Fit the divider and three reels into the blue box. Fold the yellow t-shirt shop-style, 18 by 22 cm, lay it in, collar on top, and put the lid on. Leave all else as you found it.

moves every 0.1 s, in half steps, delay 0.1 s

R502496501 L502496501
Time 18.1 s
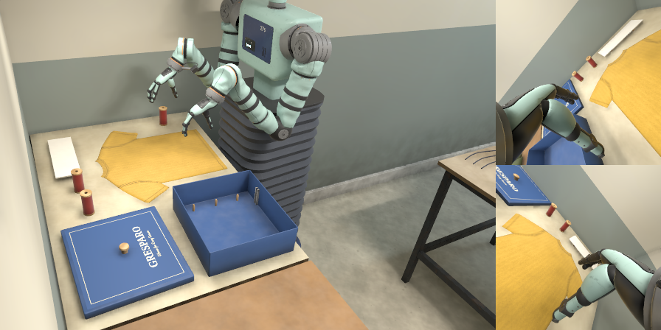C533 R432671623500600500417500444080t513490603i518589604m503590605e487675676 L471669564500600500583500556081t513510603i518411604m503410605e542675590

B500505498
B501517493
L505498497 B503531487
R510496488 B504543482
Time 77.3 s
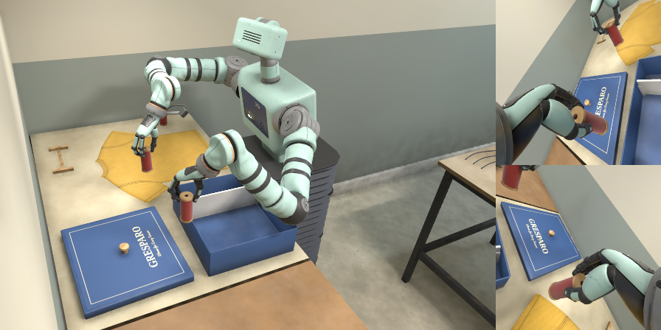C533 R437675532500600500441500419025t513521604i517557605m503562605e429641623 L476670472499600499599501490027t512480604i518441605m503439605e546678481

R573502487498496499500t501518494 L542498494501504498500
R569504488500496500500 L525498499
R566504489501496498500
R564506489501496498500
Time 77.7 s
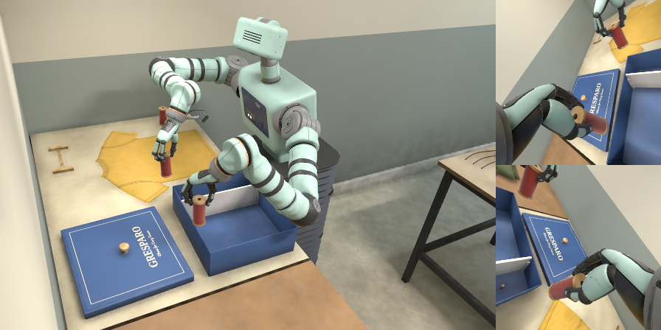C533 R453677529500600500444500417025t513521604i517557605m503562605e433639617 L483671470500600500599500488027t512480604i518441605m503439605e554678480

R562506490500496500500
R559506491
R555506490498498499500 L501496503
R549506492498496499500
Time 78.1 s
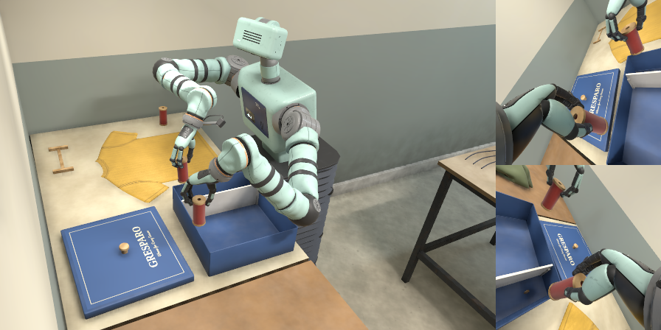C533 R465679526500600501446501416025t513521604i517557605m503562605e438638610 L483671470500600500599500488027t512480604i518441605m503439605e554678480

R542506494
R526504498
hold
R501496503
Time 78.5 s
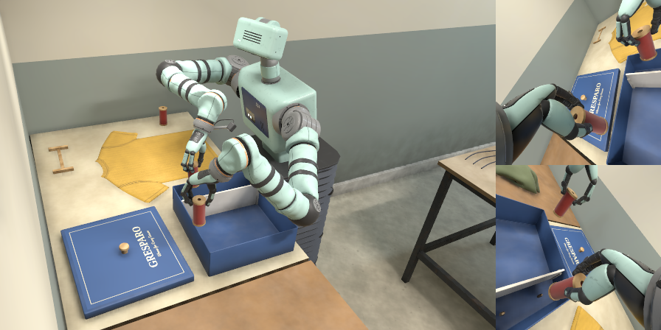C533 R474681524500600500447500415025t513521604i517557605m503562605e441638605 L483671470500600500599500488027t512480604i518441605m503439605e554678480

hold
hold
hold
R499496502
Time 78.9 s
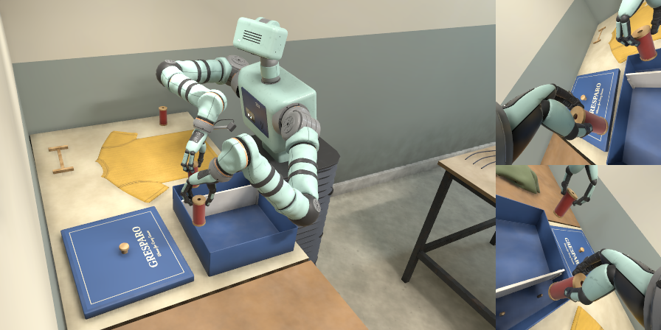C533 R473680524500600500447500415025t513521604i517557605m503562605e441638605 L483671470500600500599500488027t512480604i518441605m503439605e554678480

R497496503 L499496504
hold
L501496504
hold
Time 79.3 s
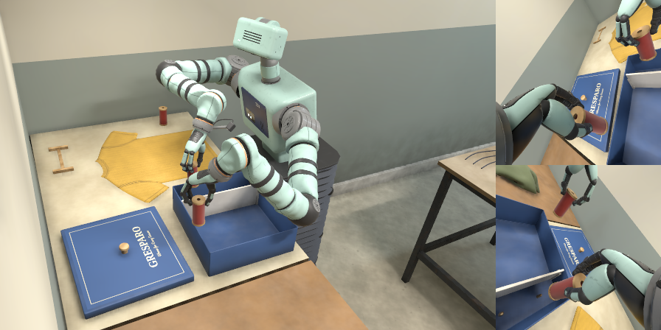C533 R473680524500600500447500415025t513521604i517557605m503562605e441638605 L483671470500600500599500488027t512480604i518441605m503439605e554678480

hold
R504504501t500516495i500491498 Lt501485496i500509498m501507498
R504514499501500503500t499514497i500493499m501493498 Lt501487497i500508499
R504520499t499512497 Lt500488497i499507499m501506498
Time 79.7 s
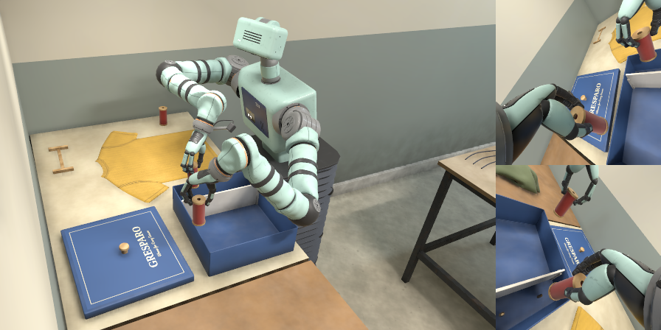C533 R473682524500600500447500415025t512521604i518557605m503562605e441638605 L483671470500600500599500488027t512480604i518441605m503439605e554678480

R506522502501500503500t500511497i500494499 Lt500489498i499506499
R506526502503500505500i500495499m500494498
R504528499t501511498 Lt500490498m500505499
R504530499501500503500i499496499 Li500505499
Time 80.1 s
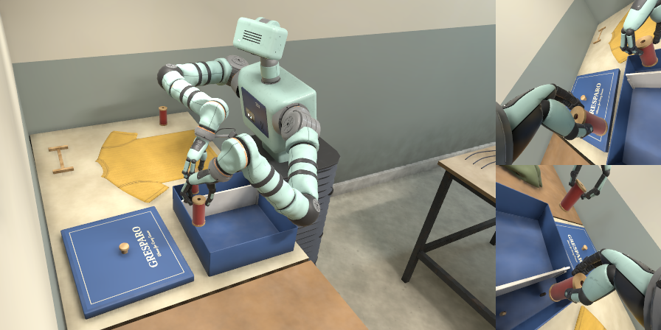C533 R474688523497600502447500415026t511520604i518556606m504562605e443641603 L483671470500600500599500488028t512481604i517441605m504439605e554678480

R504530501501500504500t502510498
R504530501501500504500
R502528501501500503500
R501522503501500503500 Lt501490498
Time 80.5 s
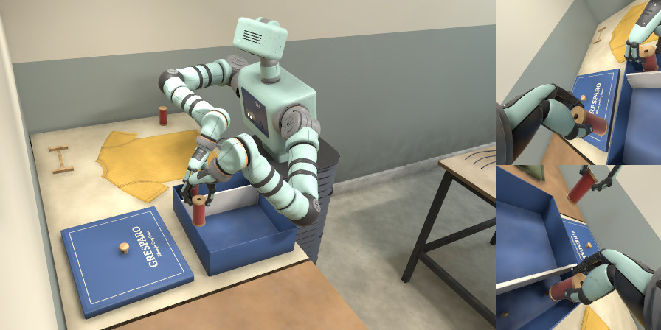C533 R475694523495600503447500415026t512520604i518557606m503561605e444645601 L483671470500600500599500488028t512481604i518441605m504439605e554678480

R503516503501500503500
R503508503
hold
hold
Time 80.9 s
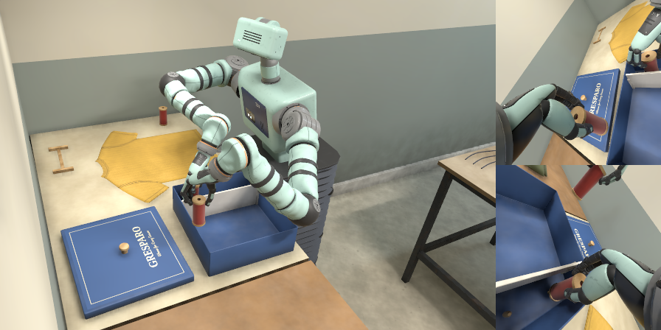C533 R475699522493600504447500415026t513520604i518557606m503561605e445647600 L483671470500600500599500488028t513481604i518441605m504439605e554678480

hold
R499496504499500497500
R499496504498500493500
R499496502496500492500
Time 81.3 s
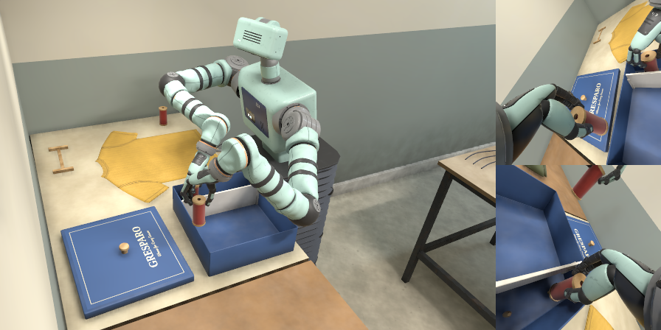C533 R475699523495600504447500415026t513520604i518557606m503561605e444647601 L483671470500600500599500488028t513481604i518441605m504439605e554678480

R499498502498500493500
R501502504499500496500
R501504504
R501504503
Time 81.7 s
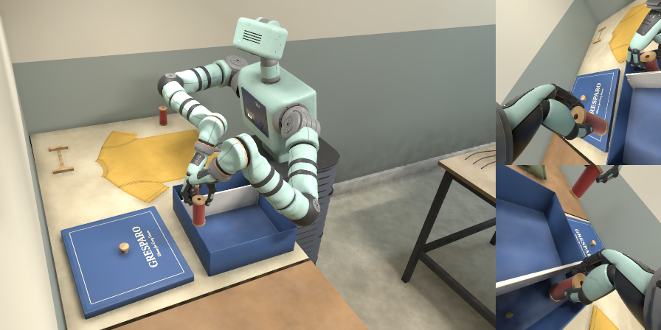C533 R475699523499600502447502415026t513520604i518557606m503561605e443649602 L483671470500600500599500488028t513481604i518441605m504439605e554678480

R501506503
R501506503
R501506503
R501506503
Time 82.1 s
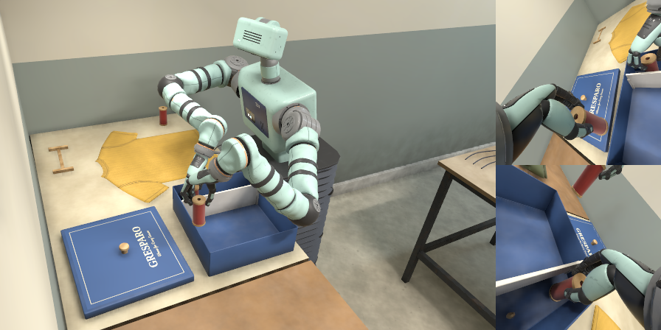C533 R475701522499600502447502415026t513520604i518557606m503561605e443650602 L483671470500600500599500488028t513481604i518441605m504439605e554678480

R501504503
R501504503
R501506503
R501506503
